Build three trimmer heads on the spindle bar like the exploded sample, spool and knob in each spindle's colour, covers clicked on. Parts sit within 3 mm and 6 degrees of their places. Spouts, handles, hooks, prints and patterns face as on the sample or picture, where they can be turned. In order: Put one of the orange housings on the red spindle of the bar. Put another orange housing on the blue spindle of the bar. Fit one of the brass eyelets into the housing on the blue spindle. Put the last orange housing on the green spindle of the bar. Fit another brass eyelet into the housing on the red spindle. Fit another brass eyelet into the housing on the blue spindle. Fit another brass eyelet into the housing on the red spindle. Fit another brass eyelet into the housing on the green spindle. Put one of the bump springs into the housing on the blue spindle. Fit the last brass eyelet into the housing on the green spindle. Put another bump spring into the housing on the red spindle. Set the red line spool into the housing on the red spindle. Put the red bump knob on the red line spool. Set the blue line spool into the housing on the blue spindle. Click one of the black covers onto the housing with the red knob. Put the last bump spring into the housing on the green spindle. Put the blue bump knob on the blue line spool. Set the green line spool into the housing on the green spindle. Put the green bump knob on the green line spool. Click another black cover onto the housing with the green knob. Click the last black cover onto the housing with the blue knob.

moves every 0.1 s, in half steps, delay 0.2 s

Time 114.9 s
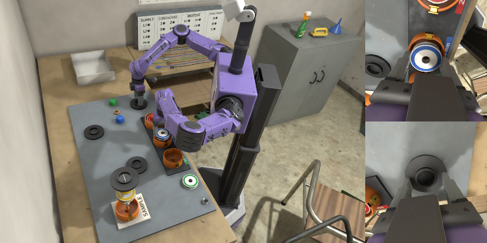C543 R466760564500600500462500593068e519683625 L504750493500600500593500537067e528672416

hold
R500506500 L500502500
R499510498 L500506500
R499512498 L501510502
R500510500 L501512502
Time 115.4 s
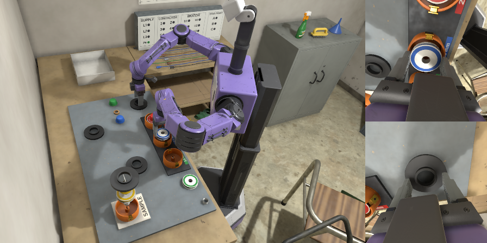C543 R466760564500600500462500593068e519683625 L504750493500600500593500537067e528672416

R500510500 L501512502
R500510500 L500510500
R500510500 L500510500
R500508500e499514503 L500508500
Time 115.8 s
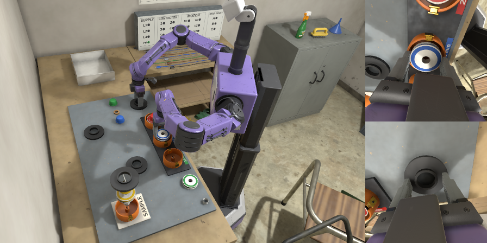C543 R466762564500600500462500593068e519684625 L504752493500600500593500537067e527673416

R500506500e498512501 L502508499
L502506499
hold
L500502500
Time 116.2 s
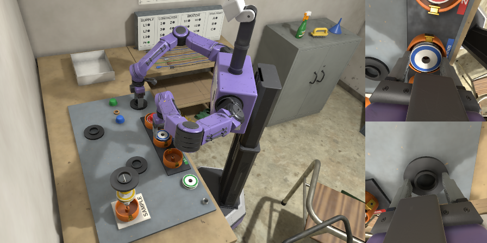C543 R466764564500600500462500593068e519686625 L504754493500600500593500537067e527673416

hold
R502500499500500500460
R500500500500500500460
R500500500500500500460
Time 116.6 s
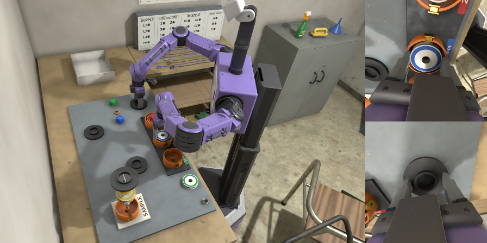C543 R466764564500600500462500593066e519686625 L504754493500600500593500537067e527674416

R500500500500500500490
R500500500500500500490
R500500500500500500490
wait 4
R500482500 L500500500500500500510
R502458504
R505416518
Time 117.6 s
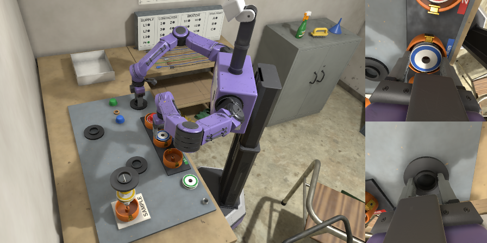C543 R466764564500600500462500593050e519686625 L504754493500600500593500537072e527674416

R512390539e535450538 L500498500
R521388571e551454559 L499482498
R530410591e562468571 L495464491
R528442588e554482561 L477444462
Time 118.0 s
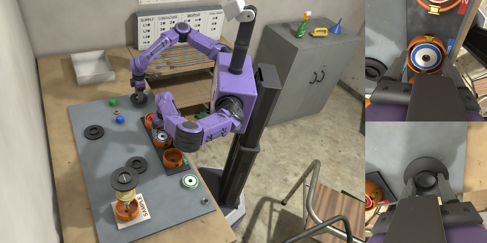C543 R467749568499600500462500593050e524678631 L504754493500600500593500537077e527673416

R522470568 L457436430
R511488537 L438448400
L434470388
L444490407e542536465
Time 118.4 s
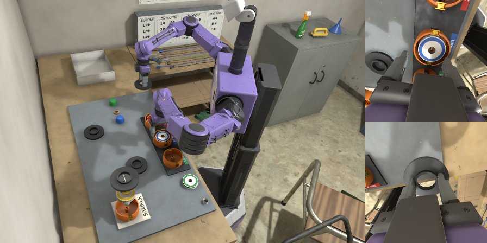C543 R472740582500600499462501593050e532675640 L499744486500600500593500537077e536674409

L462498434
L480502468
L491500487
R501500502
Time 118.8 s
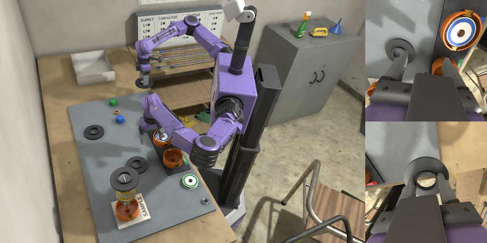C543 R472739582500600500462500593050e533675640 L490742470500600501593499537077e542679404

hold
hold
B500500503
B500500511
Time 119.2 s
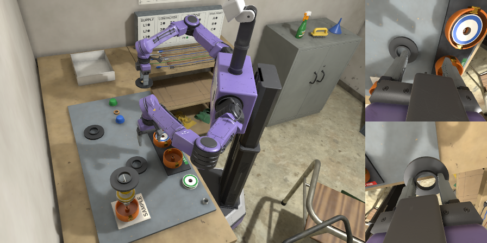C543 R472740583500600500462500593050e533676640 L490742470500600500593500537077e542679404

B500500524
L501500497 B500500537
R500498496 B500500549
L503500496500498500500 B500500558
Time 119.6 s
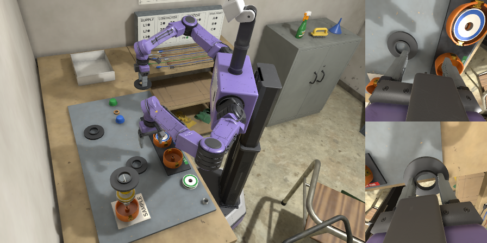C543 R469740576500600500457500590050e526676636 L493742464500600500591500542077e549679401

R500500496 L504500498 B500500567
B500500573
L502500499 B500500578
B500500580
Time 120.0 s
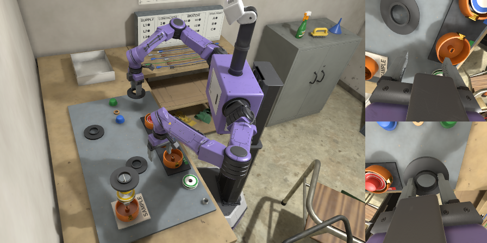C543 R462740551500600500441500581050e507675621 L507742446500600500581500559077e574679395

B500500581
R500498500 B500500580
R500498500 B500500577
B500500571
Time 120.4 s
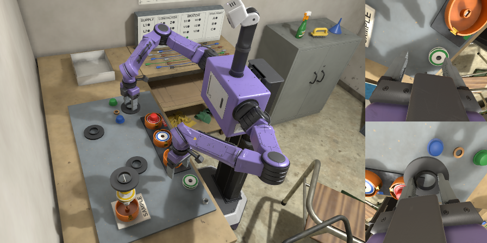C543 R460740519500600500424500565050e488675598 L529742427500600500565500576077e605679394

B500500563
B500500554
R499500503 B500500543
B500500532
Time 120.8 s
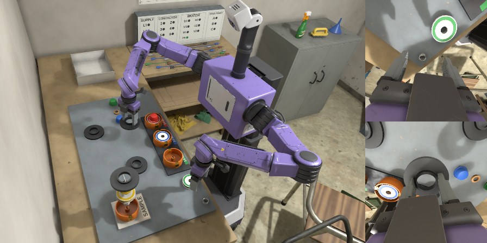C543 R465740492500600500412500548050e477675577 L551742416500600500548500588077e630679398

L496500502 B500500519
R499500503
R498500505 L496500502
hold
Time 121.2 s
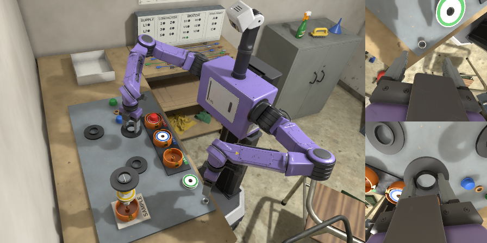C543 R467740486500600500410500544050e474675569 L556742414500600500544500590077e638679400

hold
hold
hold
R509498513 L500518496500500500465
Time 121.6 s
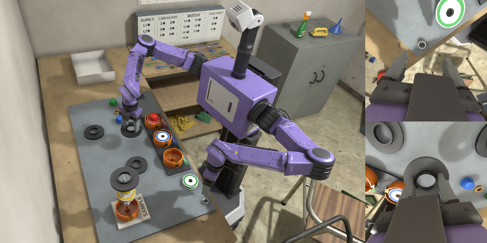C543 R467740487500600500410500544050e474675570 L555742414500600500544500590077e638679400

R520496532 L498538492
R541494566 L498570488
R561496594e514506593 L498590485
R576498618e523516617 L499586487
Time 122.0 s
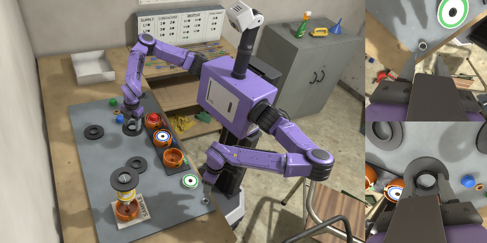C543 R470739492500600500410500544050e475675575 L555748413500600500544500590042e637680400

R585504629e533530626 L501566493
R583512626 L499536498
R575520612
R552526578
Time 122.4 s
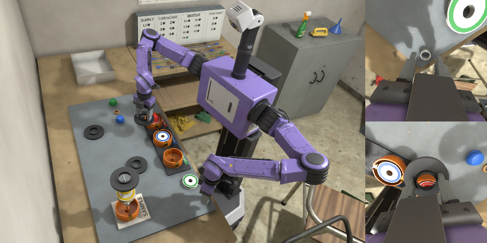C543 R485740515499600499410500544050e480679597 L555761411500600500544500590042e635684399

R531530544
R512522518
hold
hold
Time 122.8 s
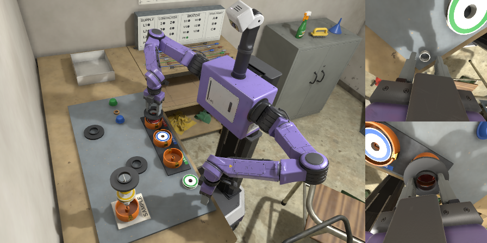C543 R491744523500600500410500544050e485685607 L555761411500600500544500590042e635684399

hold
R499502503 L502504499
R498504501 L502510499
R498510501 L501514497
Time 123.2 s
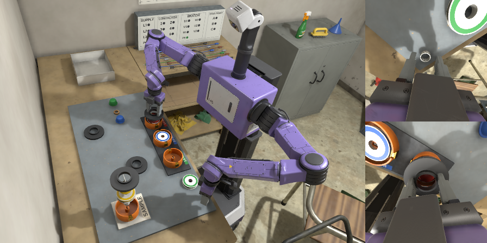C543 R491744523500600500410500544050e485685607 L555761411500600500544500590042e635684399

R498516501 L500514500
R500520500 L500512500
R500520500 L500512500
R500520500 L500512500
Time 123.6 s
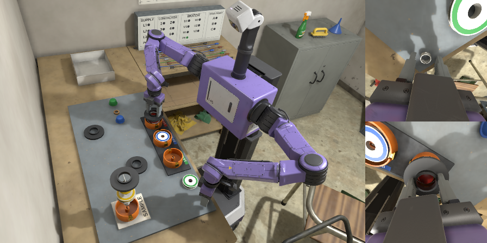C543 R490747524500600500410500544050e485686607 L555764411500600500544500590042e634684398

R500522500 L500512500
R500522500 L500508500501500502500
R500520500 L500504500501500502460
R500518500 L500500500500500500460
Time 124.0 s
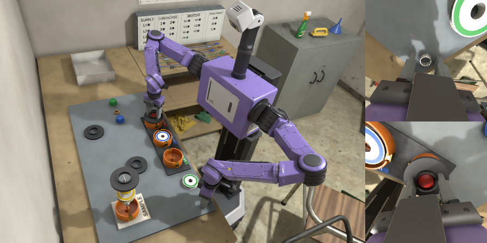C543 R490751524500600500410500544050e484686607 L555766411500600500544500590042e634685398

R500516500 L500500500500500500463
R500514500
R500516500
R500520500
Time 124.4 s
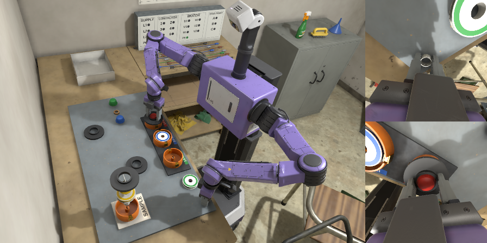C543 R490753523500600500410500544050e484687607 L555766411500600500544500590024e634685398

R500522500
hold
L497500499
R500514500
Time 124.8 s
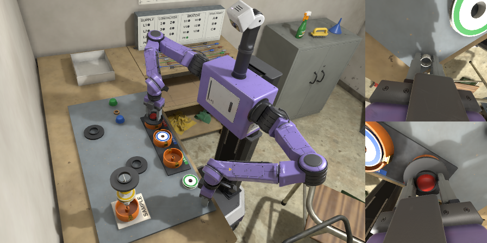C543 R490753523499600500410500544050e484687606 L555766411499600500544500590024e634685398

R500506500
R500500500
R500494500
R500492500
hold
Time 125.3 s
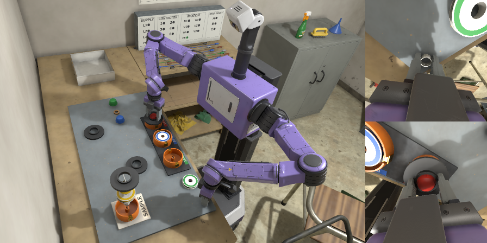C543 R490753523500600500410500544050e484687606 L555766411500600500544500590024e634685398

hold
hold
hold
R500502500 L500486500
